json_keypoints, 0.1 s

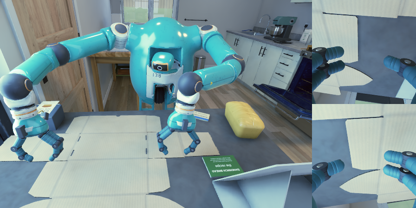R 589 -448 68, 20 10 -97, 0 99 10, 56, tips 0 -37 134, 12 36 135, -12 36 135. L 592 -19 76, 21 -13 -97, 4 99 -12, 55, tips 0 37 134, 12 -36 136, -12 -36 136. Base. Camera 988 -137 498, -86 10 -50, 9 100 4
{"right": {"points": [565.1, -460.4, 185.2, 589.0, -485.5, 64.2, 588.7, -410.4, 72.2], "thumb": [0.0, -37.0, 134.4], "index": [11.5, 35.7, 135.2], "middle": [-11.5, 35.7, 135.2]}, "left": {"points": [567.2, -3.8, 192.0, 593.4, 18.3, 71.0, 590.5, -56.5, 80.2], "thumb": [0.0, 36.9, 134.3], "index": [11.5, -35.7, 135.9], "middle": [-11.5, -35.7, 135.9]}, "base": [0.0, 0.0, 0.000]}

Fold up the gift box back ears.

{"right": {"points": [565.1, -460.3, 172.2, 588.9, -485.4, 51.3, 588.7, -410.5, 59.1], "thumb": [0.0, -36.6, 134.2], "index": [11.5, 36.0, 135.3], "middle": [-11.5, 36.0, 135.3]}, "left": {"points": [567.6, -2.9, 178.0, 593.9, 19.3, 57.0, 590.9, -55.7, 66.2], "thumb": [0.0, 37.1, 134.3], "index": [11.5, -35.8, 135.9], "middle": [-11.5, -35.8, 135.9]}, "base": [-0.1, -0.2, 0.000]}
